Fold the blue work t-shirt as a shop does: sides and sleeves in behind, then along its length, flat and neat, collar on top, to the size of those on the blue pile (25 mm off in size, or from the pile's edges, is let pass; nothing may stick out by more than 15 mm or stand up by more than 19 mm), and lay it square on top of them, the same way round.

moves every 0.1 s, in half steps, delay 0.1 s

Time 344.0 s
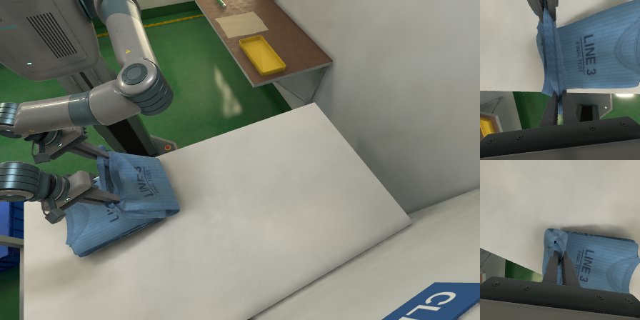C561 R408673306531594516417535458010e302603287 L388673346531594516416534458011e448593351

R501498503
hold
R503498504 L503498504
hold
R503498504
R503498504
hold
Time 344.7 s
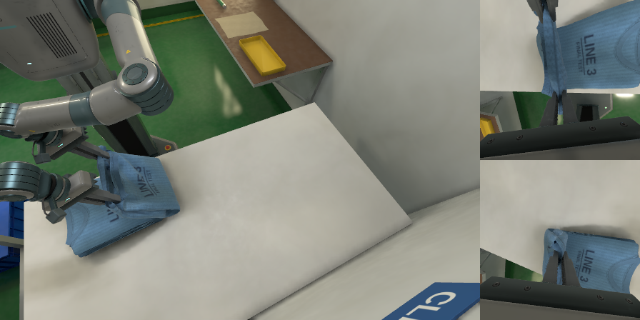C561 R408673307531594516417535458010e303603287 L388673346531594516416534458011e449593351

hold
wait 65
R496500500 L497502501
R490504497 L492504498
R481512493 L482512495
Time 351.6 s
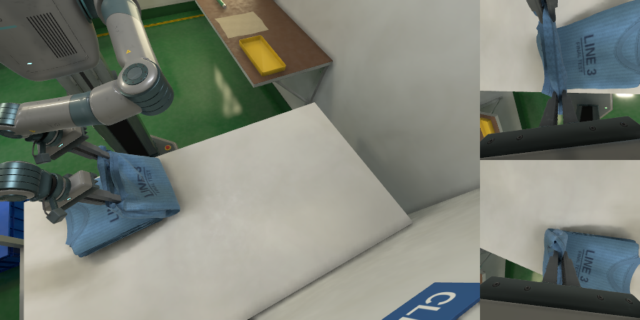C561 R408674306531594516417535458010e303603287 L388674346531594516416534458011e449593351

R474518489499500502500 L473518491
R465526484 L465528484
R460534481 L458534481499500502500
R455540479499500502500 L455540479498500504500
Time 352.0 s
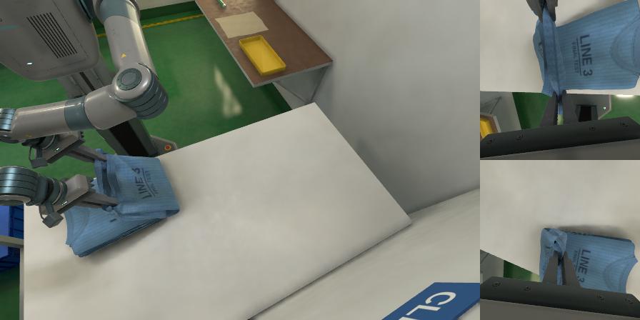C561 R404677304531594515416534457010e300605287 L384677344531594516416535458011e445595349

R455542479498500504500 L453542478
R455544479 L455544479498500504500
R456544480498500504500 L456544480498500504500
R456548480498502504500 L459546479495500504500
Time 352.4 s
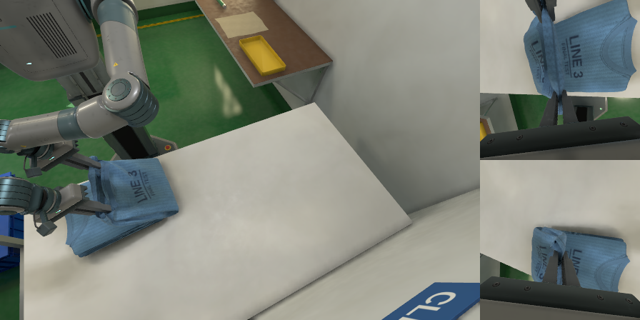C561 R397684301530594515416533457010e293608288 L376684340529594516416533458011e438600347

R459548479498502504500 L458548481
R461548480497500505500 L460548481495500504500e467528494
R462548482497500505500e482514504 L462548482497500505500
R464544483 L464546483497500505500
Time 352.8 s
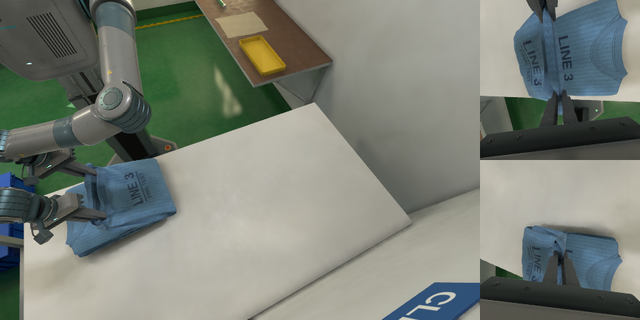C561 R390692297528595514415531457010e288612289 L370692337528595514415531457011e432606346

R465542484497500505500 L465542484497500505500
R467540485 L467538485497500505500
R469536486497500505500 L469536486
R471534487 L471534487497500505500
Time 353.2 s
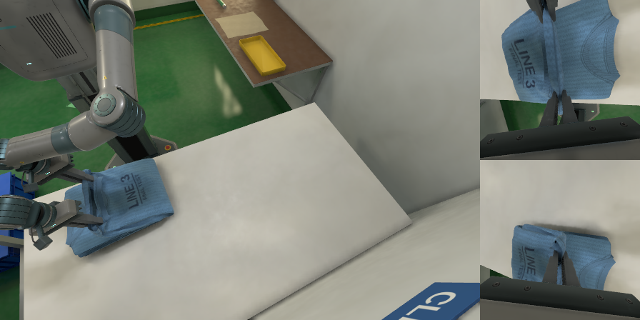C561 R385699294525596513414529457010e285613290 L364699334525596513415529457011e427610345

R472530488495500504500 L472532490
R473528491 L474530489497500505500
R475526492 L476526490
R478524491498500504500 L478522491
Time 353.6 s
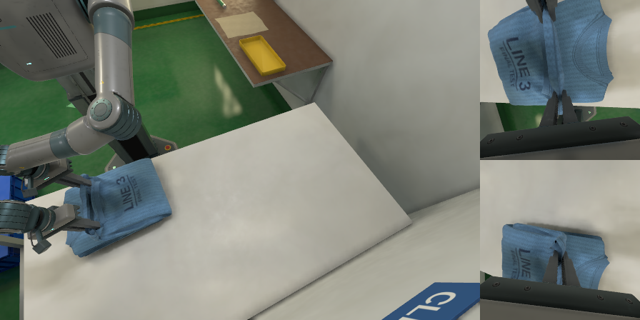C561 R380704292524596512414526456010e283615290 L360704331523596513414527456011e423614346

R480520492 L480518494498500504500
R483514493 L485514494
R488508496 L488510496
R494502499
